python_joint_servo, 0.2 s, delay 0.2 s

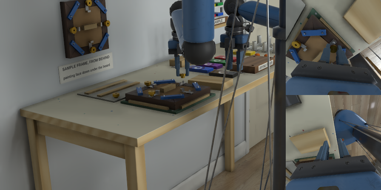R joints -26 -28 135 0 -107 -74, 239 -140 85, 0 0 -100, -99 -17 0, 32. L joints -36 -3 114 0 -111 169, 347 25 82, 0 0 -100, -73 -68 0, 23. Torso joints 726. Base. Camera -863 1221 500, 74 -61 -28, -65 -76 -6
right.servo_j([-0.447, -0.491, 2.352, -0.002, -1.862, -1.294])
right.gripper.move(0.032)
left.servo_j([-0.622, -0.052, 1.989, -0.002, -1.936, 2.946])
left.gripper.move(0.023)
torso.move(0.726)
base.move(0.000, 0.000, 0.000)

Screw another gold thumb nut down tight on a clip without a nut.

right.servo_j([-0.449, -0.492, 2.353, -0.002, -1.861, -1.292])
left.servo_j([-0.609, -0.085, 2.017, 0.021, -1.866, 2.940])
left.gripper.move(0.000)
